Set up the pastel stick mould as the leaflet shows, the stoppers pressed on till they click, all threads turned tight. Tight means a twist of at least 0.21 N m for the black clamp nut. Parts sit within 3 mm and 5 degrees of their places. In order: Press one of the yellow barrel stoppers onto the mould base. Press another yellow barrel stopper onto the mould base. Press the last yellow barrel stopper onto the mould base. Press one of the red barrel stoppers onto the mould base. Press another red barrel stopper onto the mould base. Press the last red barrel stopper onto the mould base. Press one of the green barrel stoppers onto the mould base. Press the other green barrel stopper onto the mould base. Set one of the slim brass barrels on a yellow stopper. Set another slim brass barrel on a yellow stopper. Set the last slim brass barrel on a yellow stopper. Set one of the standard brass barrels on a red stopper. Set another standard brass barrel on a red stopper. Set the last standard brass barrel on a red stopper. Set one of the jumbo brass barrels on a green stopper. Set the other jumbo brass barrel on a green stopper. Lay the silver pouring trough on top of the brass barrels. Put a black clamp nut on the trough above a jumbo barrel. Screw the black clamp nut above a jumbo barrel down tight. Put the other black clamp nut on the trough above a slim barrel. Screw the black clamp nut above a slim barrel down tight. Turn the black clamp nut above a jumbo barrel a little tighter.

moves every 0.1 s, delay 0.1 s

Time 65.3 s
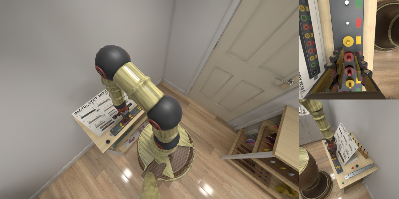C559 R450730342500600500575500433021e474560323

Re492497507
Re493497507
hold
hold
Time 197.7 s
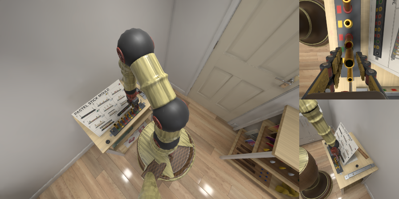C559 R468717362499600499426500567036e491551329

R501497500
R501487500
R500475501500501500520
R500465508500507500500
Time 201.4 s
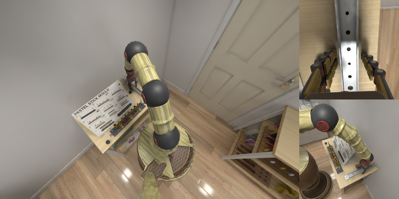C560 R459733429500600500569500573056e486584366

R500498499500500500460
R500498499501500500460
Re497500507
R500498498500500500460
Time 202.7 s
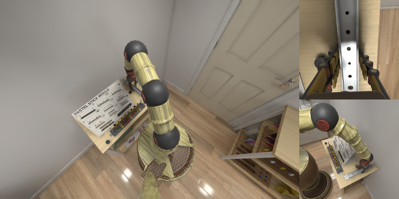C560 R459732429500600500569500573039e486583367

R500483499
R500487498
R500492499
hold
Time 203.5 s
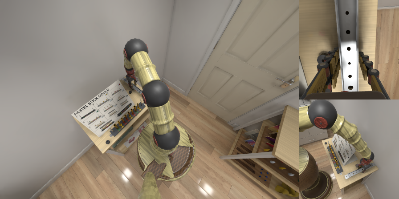C560 R459728429500600500569500573039e487580365

hold
R500496499
hold
hold
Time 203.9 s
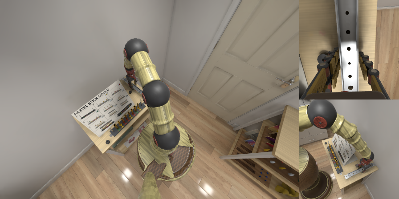C560 R459728429500600500569500573039e487580365

R508490493500497500500
R517482486500494500500
R528473478500491501500
R535470473500489500500
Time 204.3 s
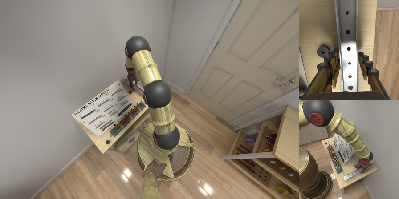C560 R464724426500600500564500577039e489576362

R540469470500487500500
R539470470499487499500
R539471469499487499500
R539471470499486499500
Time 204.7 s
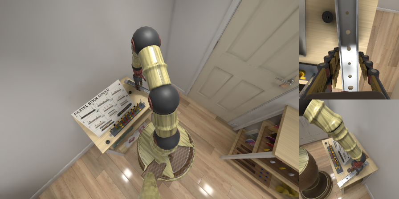C559 R479713414499600501549500587039e498562353

R539471469499486499500
R539471467499486499500
R536472464499484499500
R531473463499483499500
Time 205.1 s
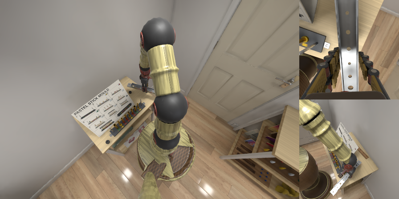C559 R494702402499600501530499595039e508550341

R519477462499482499500
R506482461499482499500
R491489461499481499500
R481493462499481500500
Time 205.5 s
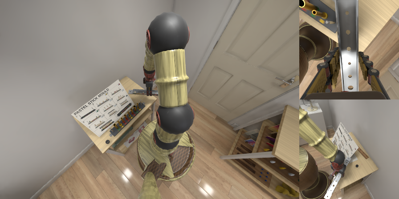C559 R500694387500600501504499600039e513542327

R474496462499481500500
R471498463499481501500
R468499463500481501500
R468500462499481501500
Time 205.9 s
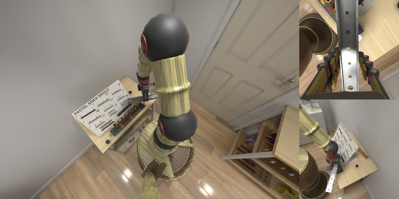C559 R490694372500600500477500597039e510538317

R467500462499481500500
R466500463499481501500
R466501463499481501500
R466502463499481501500
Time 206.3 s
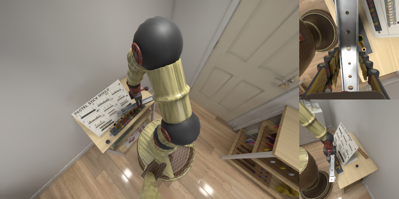C559 R476694357501600501452500588039e506537310

R466503463499481501500
R467503465499482501500
R473503472499486501500
R481503480499490501500
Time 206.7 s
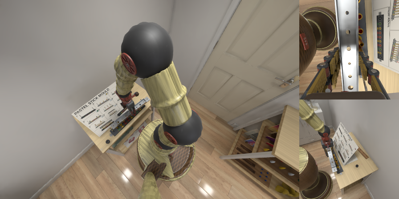C559 R462697343501600501431500572039e500537306

R490501490
R497499497499498501500
hold
hold
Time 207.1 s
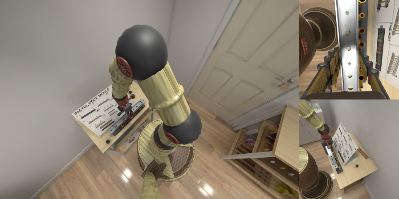C559 R459698339500600500426500567039e498538305

hold
hold
R501498501
hold
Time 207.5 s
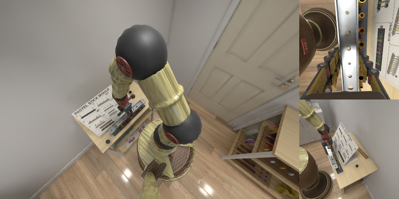C559 R458698339500600500426500567039e497538305

hold
hold
R495498506502500501500
R488499512
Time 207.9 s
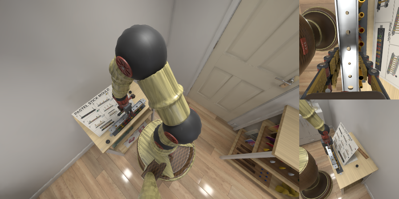C559 R458698340500600500426500567039e497538305

R485501515502500501500
R488503513
R494503507
R499502502
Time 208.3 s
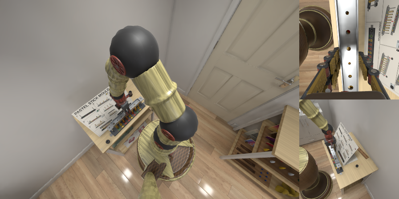C559 R453700345499600502426498567039e494540308

R502502499
R502503499
R501504500
R501505501
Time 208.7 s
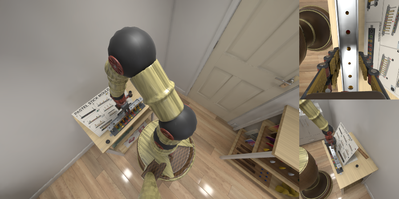C559 R452702345499600502426498567039e492541310

R501506500
R501505500
R501503500
R501502500
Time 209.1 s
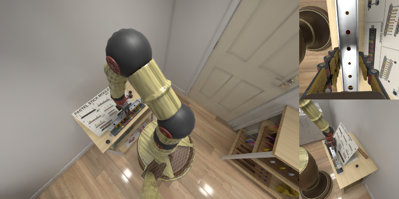C559 R452705345499600502426498567039e490543312

R502502500
R502502500
R502502500
R501501500
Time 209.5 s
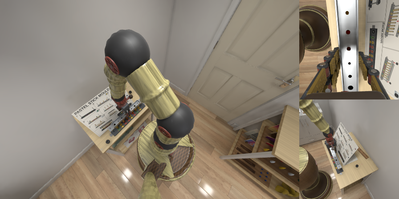C559 R453707345499600502426498567039e488544313

R501500500500500500500
hold
hold
R501499500
R502499500500500500516
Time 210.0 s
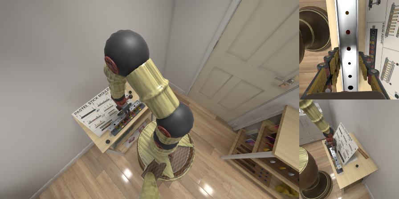C559 R452707345499600502426498567039e488545314

hold
hold
hold
hold
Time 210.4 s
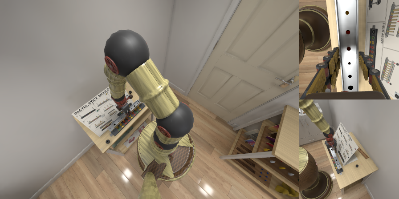C559 R452707345499600502426498567045e488545313

R501498500
R501496500
R501486500
R501476499
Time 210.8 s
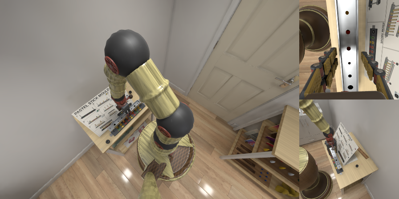C559 R452707345499600502426498567056e488544313

R501470496500503501500
R500473491500508500493
R498482481500516500500
R495492473500524500500
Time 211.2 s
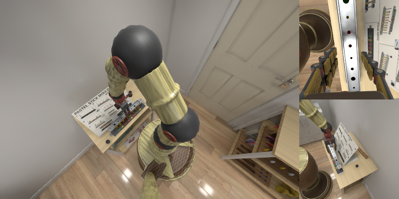C559 R452696343499600502431497573056e495539306

R494497464499530500500
R494498460499533500500
R493498458499535500500
R493500458499536500500
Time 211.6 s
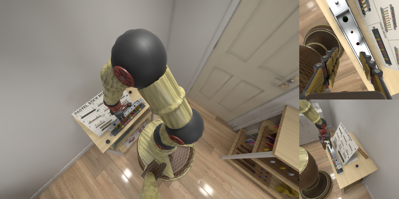C559 R449695328500600503468497595049e497537299

R490504460499536501500
R487509462498536501500
R483516465498536501500
R478522469498536501500
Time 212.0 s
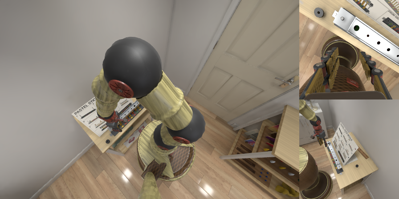C559 R444698312501600502519498598049e493538294

R473528472499535501500
R471531474499535501500
R468533475499536502500
R467534477499536502500
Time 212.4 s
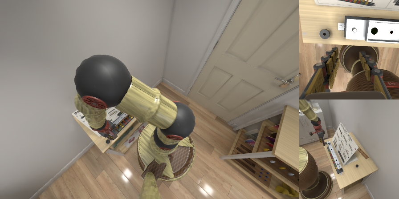C559 R433709301502600502564498577049e478545292

R466533482499533502500
R467530487499529502500
R472524492499523502500
R480517495499517502500
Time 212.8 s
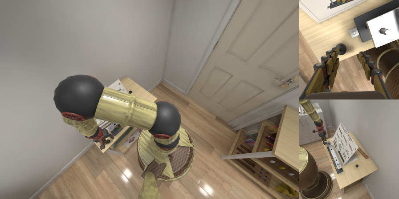C559 R419723294501600501591499541049e462556290

R490509498500509501500
R498502499500503501500
hold
hold
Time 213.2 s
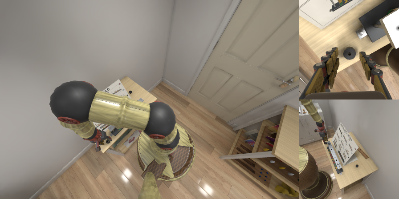C559 R415726293500600500595500531049e456561290

hold
hold
R501501501500492500500
R501502501500484500500
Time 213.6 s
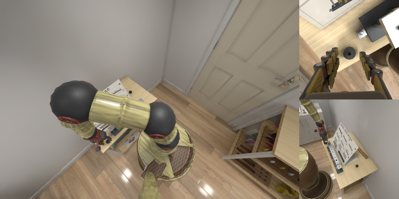C559 R415727293500600500595500531049e456561290

R501503500500482500500
R501503500500484500500
R502510500500490500500
R502515500
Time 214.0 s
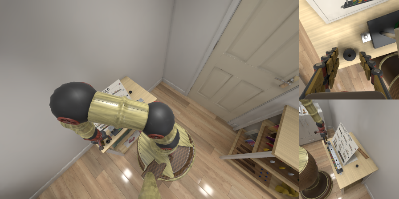C559 R414729293500600500585500553049e455562290

R502511500
hold
R501498500
R502498500500500501460
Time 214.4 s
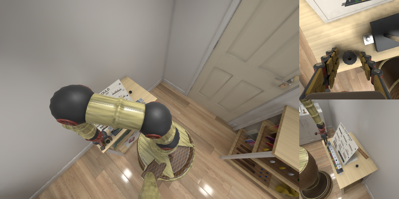C559 R415733293500600500584499554049e452566290

R501499500500500501460
R501498500500500500460
hold
hold
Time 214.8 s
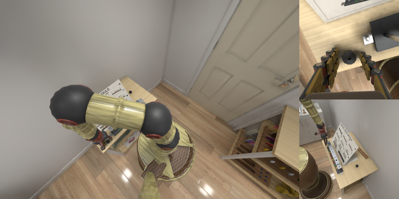C559 R415733293500600500584500554048e452566290

R501499500500500500460
R501499500500500500460
hold
Re491498502
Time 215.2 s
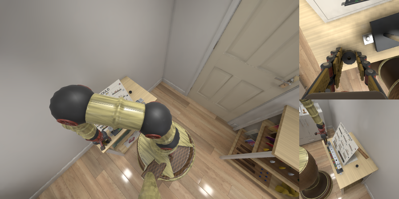C559 R415733293500600500584499554030e452566290

Re491498502
hold
hold
R502497500
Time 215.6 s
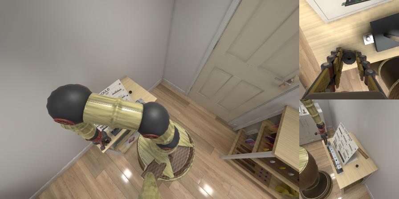C559 R415733293500600500584500554029e451565290

R502494500
R501489500
R501484500
R501481500
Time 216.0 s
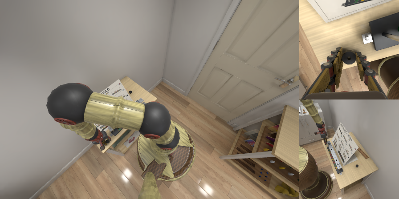C559 R415730293500600500584500554029e452564290

R501486501
hold
hold
hold
